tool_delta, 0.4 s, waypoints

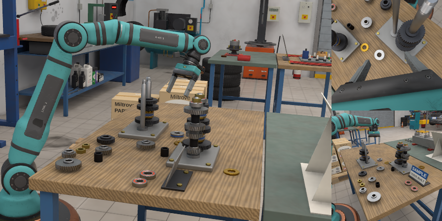R 67 358 1896, -38 85 -36, -69 0 72, 95. Base. Camera 536, 1 23 97, 100 -5 0

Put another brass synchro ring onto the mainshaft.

R500369495464484569500 B500500500
